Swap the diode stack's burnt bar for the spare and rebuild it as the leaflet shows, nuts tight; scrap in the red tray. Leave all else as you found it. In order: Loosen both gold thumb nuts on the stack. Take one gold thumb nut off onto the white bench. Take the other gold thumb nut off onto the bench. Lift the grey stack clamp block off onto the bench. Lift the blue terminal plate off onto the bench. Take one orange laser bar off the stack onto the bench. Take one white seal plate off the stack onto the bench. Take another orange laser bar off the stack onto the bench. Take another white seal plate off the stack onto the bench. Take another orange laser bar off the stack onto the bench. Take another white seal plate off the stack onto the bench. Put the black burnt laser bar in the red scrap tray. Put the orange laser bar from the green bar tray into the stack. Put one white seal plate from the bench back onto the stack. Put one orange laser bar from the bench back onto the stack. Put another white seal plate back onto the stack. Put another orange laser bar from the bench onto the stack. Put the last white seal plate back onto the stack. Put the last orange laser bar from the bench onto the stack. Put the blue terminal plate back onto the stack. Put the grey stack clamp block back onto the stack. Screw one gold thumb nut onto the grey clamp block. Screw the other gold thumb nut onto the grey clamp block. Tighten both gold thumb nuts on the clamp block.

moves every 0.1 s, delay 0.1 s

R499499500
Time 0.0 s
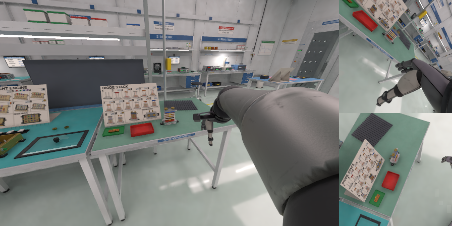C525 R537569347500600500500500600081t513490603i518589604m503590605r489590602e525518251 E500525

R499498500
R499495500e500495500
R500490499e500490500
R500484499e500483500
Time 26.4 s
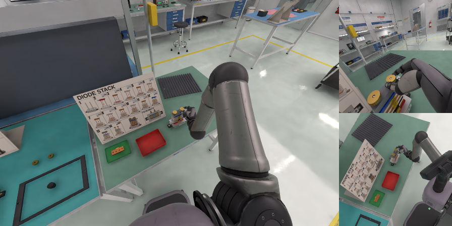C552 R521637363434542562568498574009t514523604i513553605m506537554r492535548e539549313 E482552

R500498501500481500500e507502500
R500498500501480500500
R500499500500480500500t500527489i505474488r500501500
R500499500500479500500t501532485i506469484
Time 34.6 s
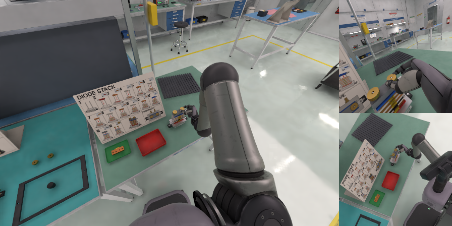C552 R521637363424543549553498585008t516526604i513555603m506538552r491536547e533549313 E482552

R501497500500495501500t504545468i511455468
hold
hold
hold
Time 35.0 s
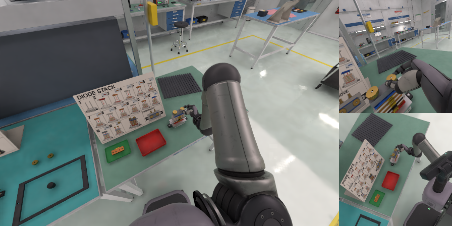C552 R521637363421543545548498587008t516525604i513554603m506538552r491536547e534549313 E482552

R501497500501496500500
R501497500501492500500
R501497501501490500500
R501497501501490500500
R501497500501493500500
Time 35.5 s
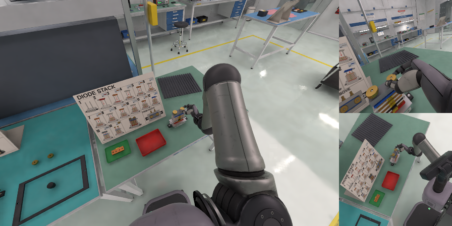C552 R521637363419543540543497590008t516525604i513554603m506538552r491536547e535550314 E482552

hold
hold
hold
R501498500500494501500
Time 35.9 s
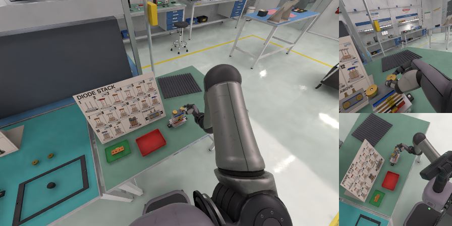C552 R521637363417543536538497592008t516525604i513554603m506538552r491536547e536551314 E482552

R501498501500489501500
R501498501500484500500t503545468i510455469
R501497502500483498500
R501497501500488498500
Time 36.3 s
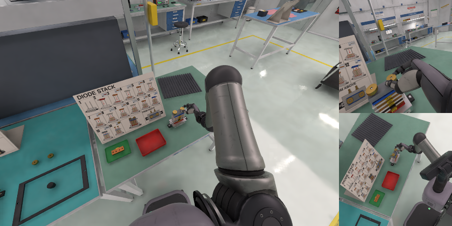C552 R521637363414542528529497596008t516526604i513555603m506538552r491536547e537552314 E482552

Rt504545468i511454467
hold
R501499501500499500500t505543469i511453465
hold
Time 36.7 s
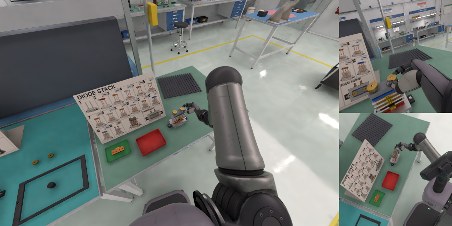C552 R521637363412544519519497598007t513527604i513556604m506538552r491536547e537552315 E482552

hold
R501498503499489497500
R500497505498478493500e494506502
R500496506498468488500
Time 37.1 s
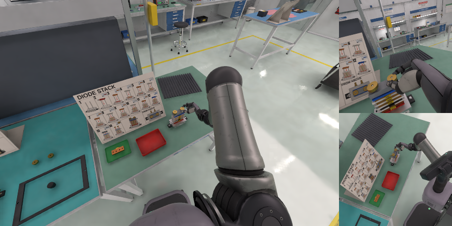C552 R521637364412544515516497599007t513527604i513556604m506538552r491536547e537553315 E482552

R499496507500463483500
R498495507503460480500
R497495506505461480500
R497496505504472486500
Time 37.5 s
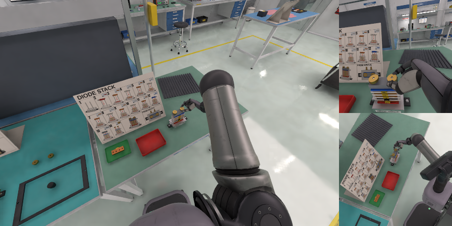C552 R521637364422559480474499597008t512527603i513556604m506538552r491536547e533556316 E482552

hold
hold
R499498502501499499500
hold
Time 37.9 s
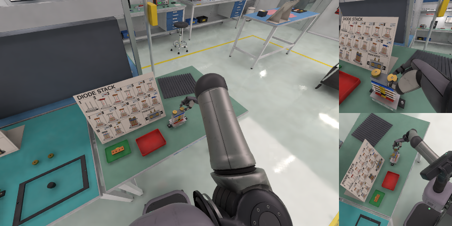C552 R521637364437569464451501587007t511527603i513556604m506538552r491536547e531558316 E482552

R499500500500500500500
hold
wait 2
R499500500
hold
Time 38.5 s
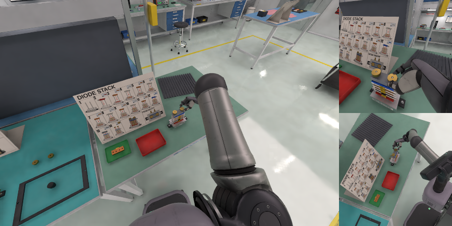C552 R521637364437569464451501587007t511528603i513557604m506538552r491536547e530558316 E482552

Rt509542470
hold
Rt508541472i510453468
Rt502523491i504473490
Rt499500500i500500501
Rt499499500i499502500
Rt499499499i499504499
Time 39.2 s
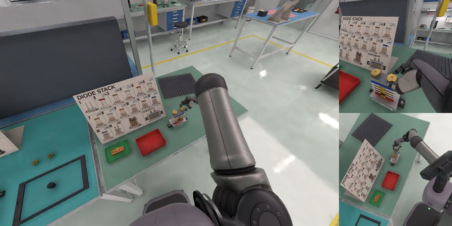C552 R521637364437569464451501587010t511525604i514557605m506538552r491536547e531558316 E482552

Rt500498499i500504499
R499499499t500491499i500507500m500499503r500499502
Rt501490501m500499506r500499504
Rt501493501i499502501m500499507r500500505
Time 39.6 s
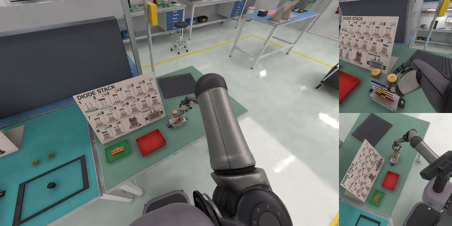C552 R521637364437569464451501587015t511522603i513562604m506538553r491536547e531558316 E482552

R500496500504500494500t501498501i500498501m500499506r500499505
R502491503510500484500m499500504r500499504
R504489504514500476500r500499503
R504490504516500472500r500499502
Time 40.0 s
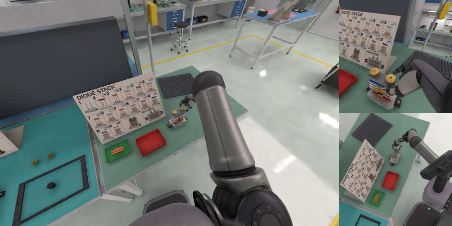C552 R521636365445578469451500587022t512516604i513563606m505536561r491534554e528556314 E482552

R505495502516500471500m500500501
R505498502516500471500
R505500502516500471500e465488481
R504501502516499471500e472486481
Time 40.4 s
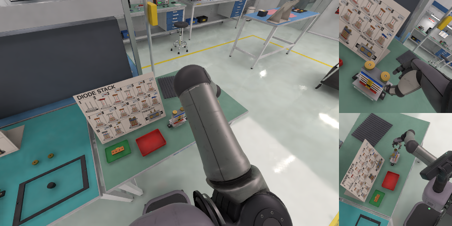C552 R525635367475596487451500587021t512516604i513563606m505536562r491533555e515548309 E482552

R503501501513500477500e482487485
hold
R501500499
hold
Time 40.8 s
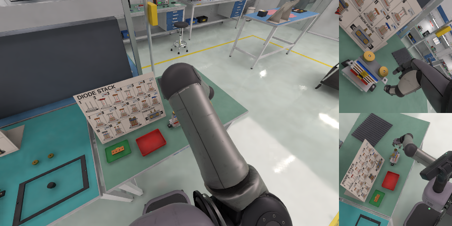C552 R527636368499600500451500587021t512516604i513563606m505536562r491533555e508544304 E482552

hold
hold
R498499487e503489496
R494499474e508479492
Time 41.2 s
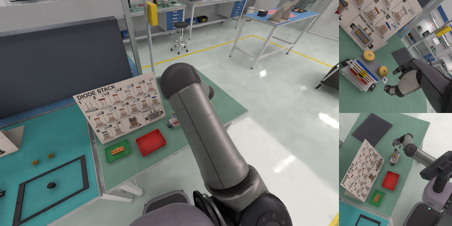C552 R527636368500600500451500587021t512516604i513563606m505536562r491533555e508544303 E482552

R482499465e509470486
R468499463500499499500e507469482
R455500467e505472482
R445500471i503487499e503478484
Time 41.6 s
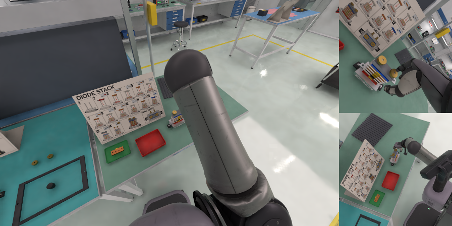C552 R519636357500600501452499588027t512516604i510574605m505536562r491533555e509535298 E482552

R451497485i502491499e505487491
R457500499
R476499513i502488499
R494499526i500498500
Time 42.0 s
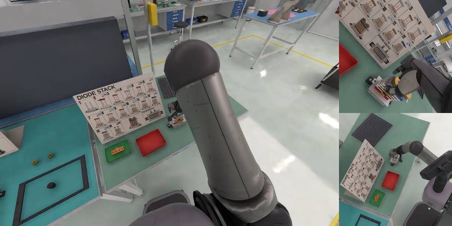C552 R506636353501600500451500587021t512516604i513563605m505536562r491533555e510530295 E482552

R516499534i499502500
R531499536500500501500i499503501
R544499531t498502500e545508519
R554500526
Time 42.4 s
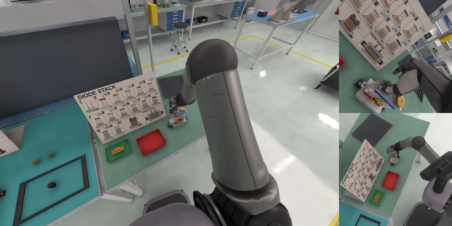C552 R509636364500600499451500587031t528506604i513562605m505536562r491533555e521532302 E482552

R551500516t486516500
R540501498t494506499
R524499485t488510499
R505500472t497503500
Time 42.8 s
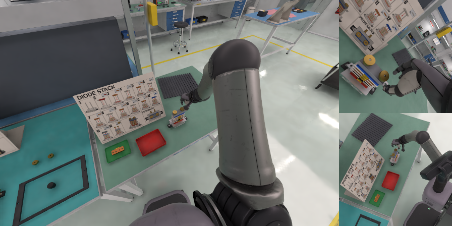C552 R525636368500600500451500587021t513516604i513563606m505536562r491533555e532533305 E482552

R484498465t500499500
R467498464
R454499468
R449500472i503486499
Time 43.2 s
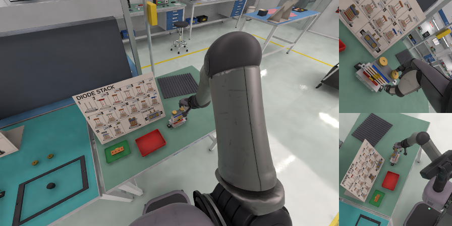C552 R519636357500600500451500587026t512516604i511572606m505536562r491533555e528529300 E482552

R453498486i501494499
R458500499
R476500513i502490500
R494499526i501498500
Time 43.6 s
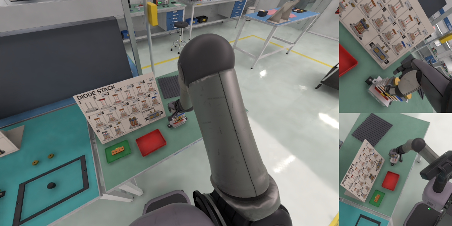C552 R505636354500600500451500587021t512516604i513563605m505536562r491533555e517528297 E482552

R516500533e538510520
R531499535i500501500e548511520
R544499531t498502500e552510516
R553499526e550509511
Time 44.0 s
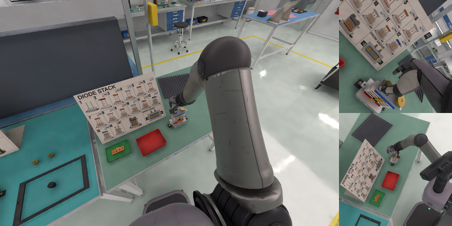C552 R509636364500600499451501587033t525504604i513562605m505536562r491533555e527531303 E482552

R549501514t491513499e541505504
R540500498t493506499e529499498
R523499485t490510499
R504499472t498503500
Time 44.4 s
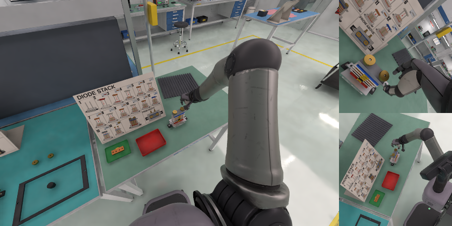C552 R524636368500600500451500587022t513515604i513562605m505536562r491533555e541533305 E482552

R484498465t500500501
R468498464
R454500468t501499500
R449500472t501499500i503487500
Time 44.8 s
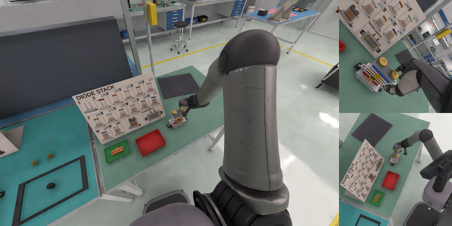C552 R519636357500600500451500587025t512517605i511572605m505536562r491533555e535528300 E482552

R453499486
R458501498
R476500512i502490500
R494499526i500498500
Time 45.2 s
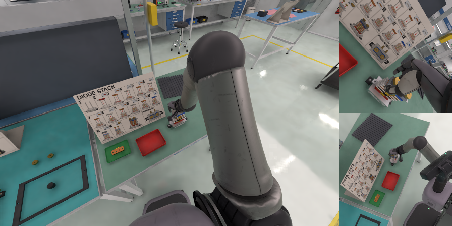C552 R505636354500600500451500587021t512516605i513562605m505536562r491533555e521528298 E482552

R515499534i499501500
R531500535
R544499530
R554499526t490507500
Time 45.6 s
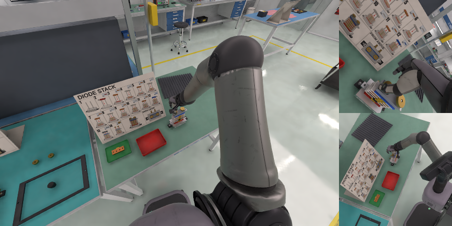C552 R509636364500600499451501587032t527505604i512562605m505536562r491533555e533531304 E482552

R550500516t489515499
R540501499t493506499
R521499484t490510499
R502499471t497502500
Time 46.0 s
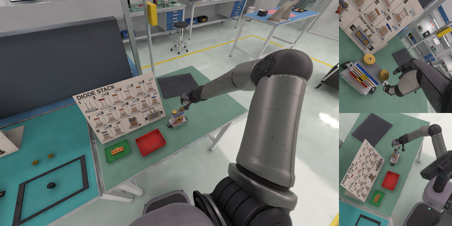C552 R525636368500600500451500587021t512516604i512563605m505536562r491533555e557537304 E482552

R482497465t501500500
R469498465t501499500
R457500468t501499500i502495500
R453499473i503488500
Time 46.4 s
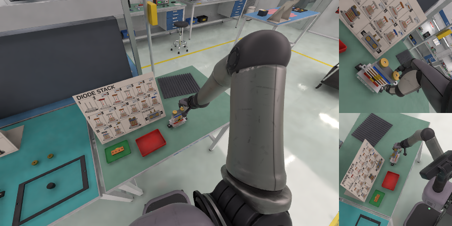C552 R519636357500600500451500587024t512517604i511570605m505536562r491533555e540528300 E482552

R454498487i501495500
R456500499
R474500512i502489499
R494499525i500498500
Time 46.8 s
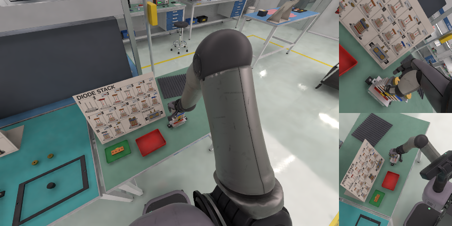C552 R505636354500600500451500587021t512516604i513563605m505536562r491533555e523527298 E482552

R516500533
R532500535i500502500
R544499531
R554499526t490506500
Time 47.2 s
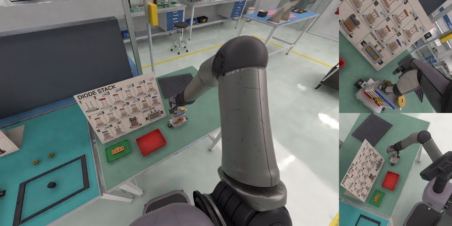C552 R507636363500600499451500587027t525510604i513562605m505536562r491533555e535531304 E482552

R550500515t490514499
R540501498t493506499
R521500485t488510499
R502500472t497502500e469477493
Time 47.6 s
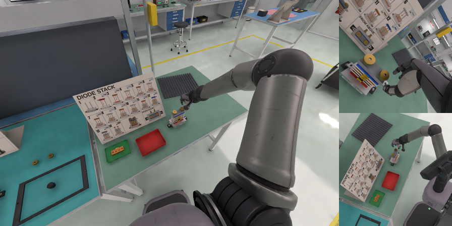C552 R525636368500600500451500587021t513516604i513563605m505536562r491533555e558537304 E482552

R482498465t501499500e439472494
R468498464e428476492
R457499468i501495500e430485491
R453500473i502487500e438492489
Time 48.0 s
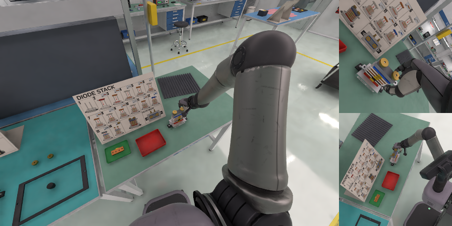C552 R519636357500600500451500587024t513516604i512570605m505536562r491533555e542529301 E482552

R455499487t500500501i501496500
R458501499i502493500
R474500512i502489500
R493499525i500497500
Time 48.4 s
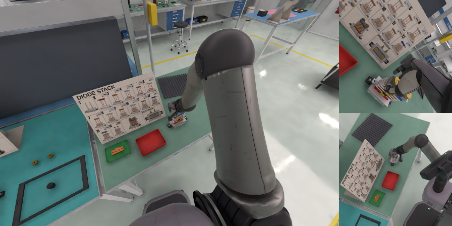C552 R505636354500600500451500587021t513516605i513563605m505536562r491533555e524527299 E482552

R515499533i500501500
R532499535
R544499530i500501500
R554499526t490507500
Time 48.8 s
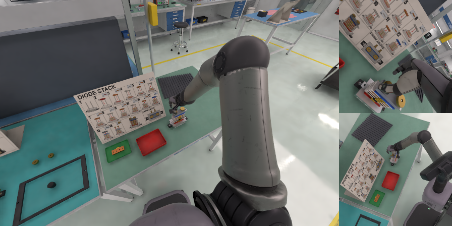C552 R509636364500600499451501587032t527505605i513563605m505536562r491533555e536531305 E482552

R550500515t490514499
R541501501t493506499
R524499497t488510499
Rt497502500
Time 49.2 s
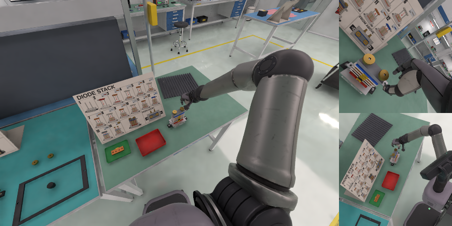C552 R525636368500600500451500587021t513516605i513562605m505536562r491533555e558537304 E482552

Rt501499500
R499499498
hold
R499499497
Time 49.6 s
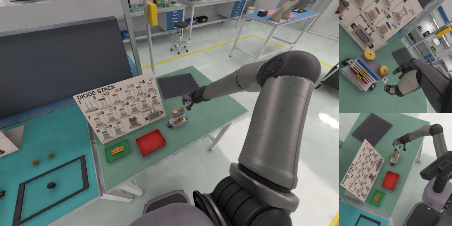C552 R527636368500600500451500587021t512516604i513562605m505536562r491533555e561537303 E482552

R496499487
R492499475
R480498467
R469499464
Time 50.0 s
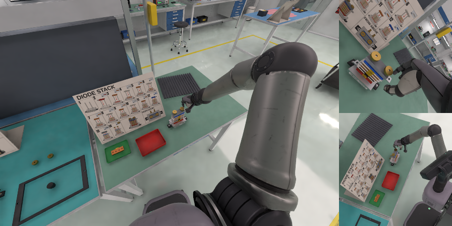C552 R525636364500600500451500587021t513516604i513562605m505536562r491533555e555533302 E482552

R456499468
R451500472i503487500
R454499487i501495500
R457501499
